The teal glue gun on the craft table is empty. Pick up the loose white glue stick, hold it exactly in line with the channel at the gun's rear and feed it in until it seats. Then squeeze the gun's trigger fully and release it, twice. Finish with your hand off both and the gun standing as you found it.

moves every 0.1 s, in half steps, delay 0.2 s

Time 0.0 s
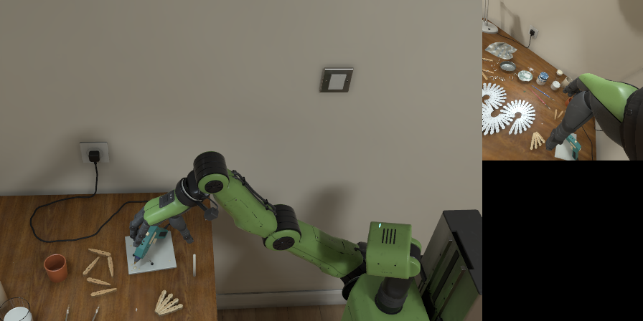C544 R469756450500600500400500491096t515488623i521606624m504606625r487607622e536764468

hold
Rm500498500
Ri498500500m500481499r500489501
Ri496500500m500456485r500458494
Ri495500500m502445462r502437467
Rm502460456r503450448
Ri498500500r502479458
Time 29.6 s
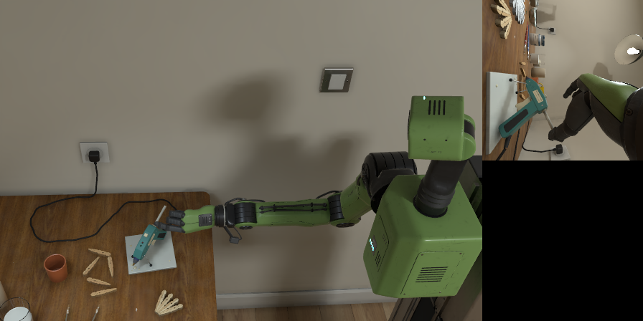C544 R463819517416531545446462425052t515501625i515592625m506543574r490540566e589807522

R491500495538502502500
R490500497537502504500
R488500500539500505500
R486502504539500505500
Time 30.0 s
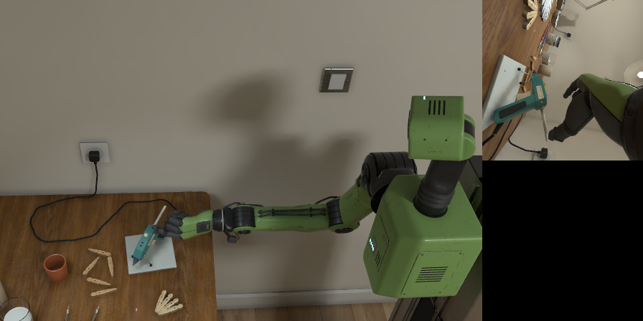C544 R462818516416514553446486417052t515501625i515592625m506543574r490540566e588809519

R486504508539502505500
R484506516540502503500
R481506521538502502500
R481506524533502503500
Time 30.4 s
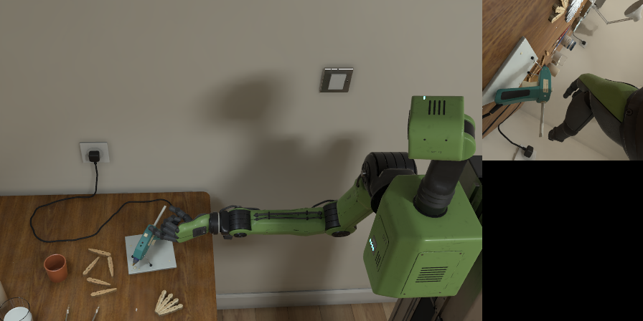C544 R458818519416497555445509417052t515501625i515592625m506543574r490540566e585809517

R486508524527502502500
R488506521520502502500
R491504515513502501500
R495502509
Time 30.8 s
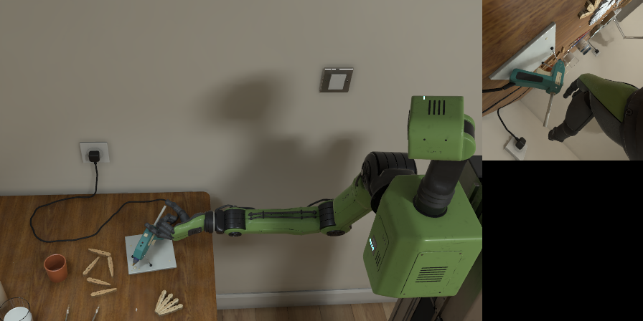C544 R456819523417487554444521420052t515501625i515592625m506543574r490540566e582808517

R498502503503500499500
hold
hold
hold
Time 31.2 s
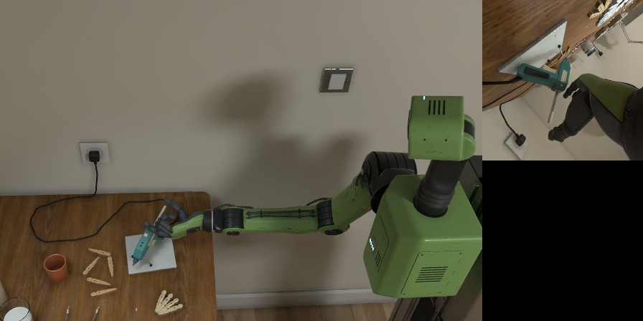C544 R455819524417485554444524421052t515501625i515592625m506543574r490540566e581808517

R500506500500500500500
R500512500
R502516501
R503516502
R502518504
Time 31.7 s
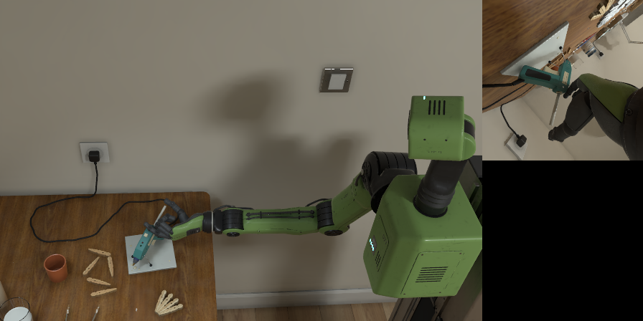C544 R455821524417485554444524421052t515501625i515592625m506543574r490540566e581808517

R503520506
Ri503501501
R504518505
Ri505501501
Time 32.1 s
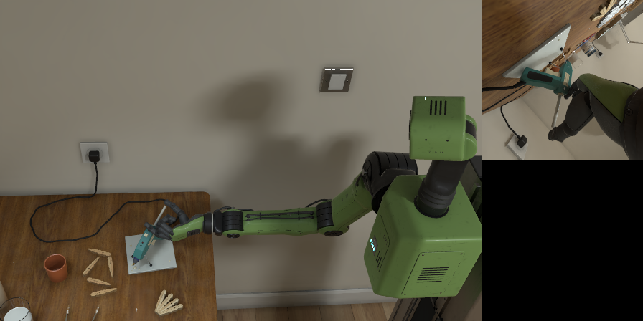C544 R455822524417484554444522420052t515501625i512592625m506543574r490540566e580808517

R502516504
Ri506500501
R504516505499500497500
R504516505497500498500i507500501
R503516506498500496500
Ri506500500
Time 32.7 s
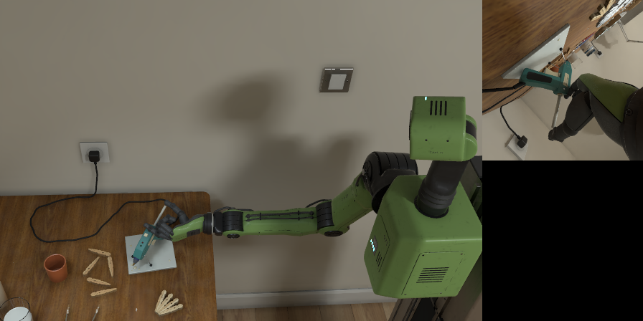C544 R455822524417485554444520420053t515501625i513593626m506543574r490540566e580808517

hold
hold
Rt502507500i505500500
Rt502511500i503500500
Rt502511500
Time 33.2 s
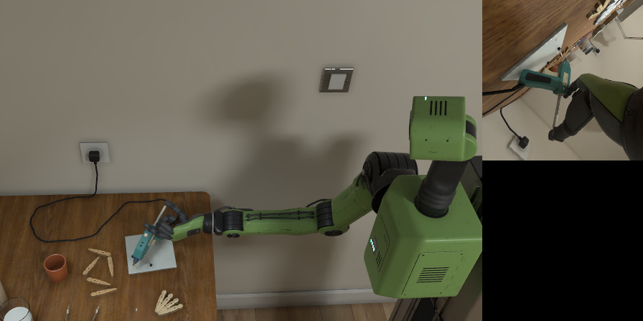C544 R455822524417486554444518419051t516502625i515593625m506543574r490540566e580808517

Rt502512500
Rt503513500
Rt503512500
hold
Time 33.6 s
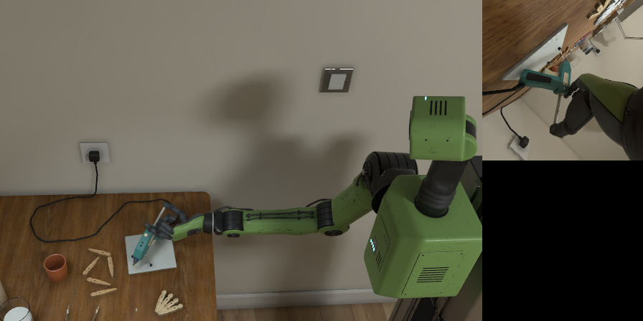C544 R455822524417486554444518419041t518513625i514593625m506544574r490540566e580808517

Rt503506500
Rt504505500
hold
Rt503505499
hold
Rt505504499
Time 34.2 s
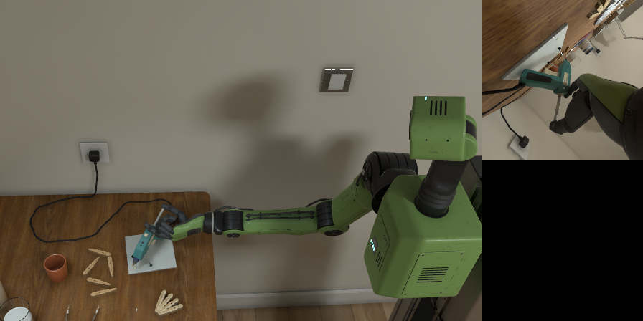C544 R455822525417486554444519419039t520515625i514593625m506543574r490540566e580808517

Rt506515499
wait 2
Rt505513499i504498501
Rt505512499
hold
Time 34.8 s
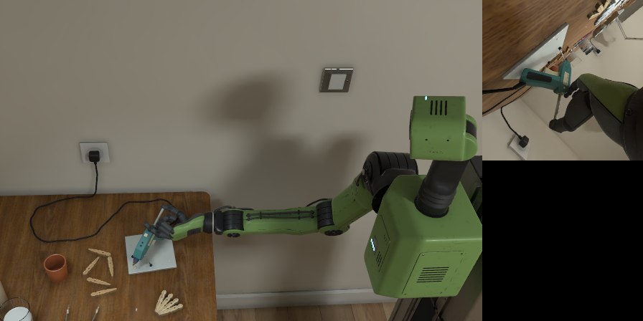C544 R456822525417486554444519419037t521517626i514595625m506543574r490540566e580808517

Rt504512498
hold
hold
hold
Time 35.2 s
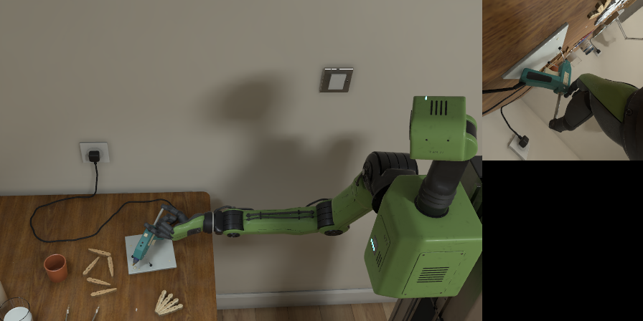C544 R456822525417486554444519419037t521517626i514595625m506543574r490540566e580808517

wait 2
Rt509503499i504498501
Rt508504499
Rt506505499
Rt499507499
Rt494502499
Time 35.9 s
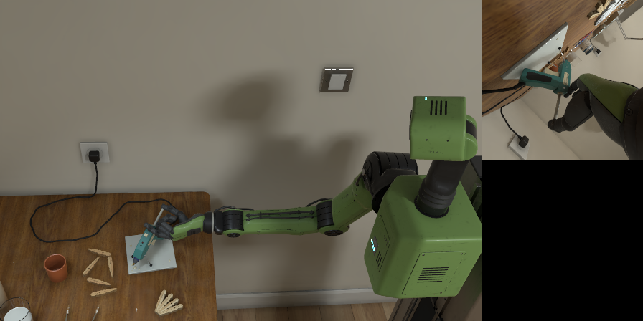C544 R455822524417486554444519419036t527518625i514594625m506543574r490540566e580808517

Rt491502499
Rt489503499
Rt487504499
Rt486504499
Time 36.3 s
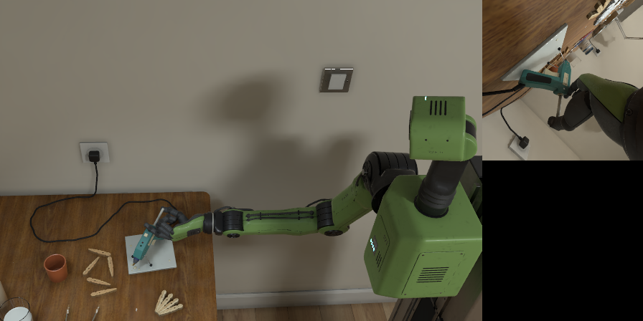C544 R455822524417486554444518419033t525520624i513593625m506543574r490540566e580808517

Rt486504499
Ri506498501
Rt490504498
Rt492503499i507496501
